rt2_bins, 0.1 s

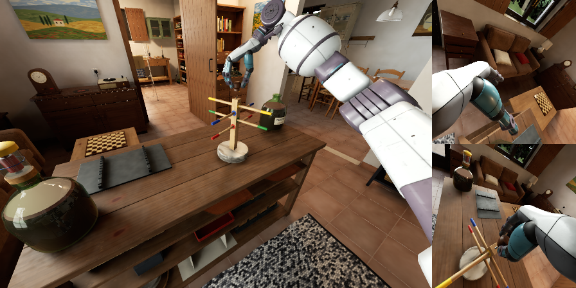R 834 -434 374, 0 1 -100, 54 84 0, 26, tips 21 35 153, 33 81 154, 9 82 154. L 649 532 359, 78 -36 -51, -23 -92 31, 119, tips 21 14 152, 30 -130 154, 6 -130 154. Base. Camera 244 -40 522, 75 -37 -55, -44 -90 0

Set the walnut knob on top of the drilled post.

0 128 128 128 128 128 128 231 127 126 129 128 130 129 128 129 129 128 128 128 128 128 128 0 128 128 128 128 128 128 128 128 128 128 128 128
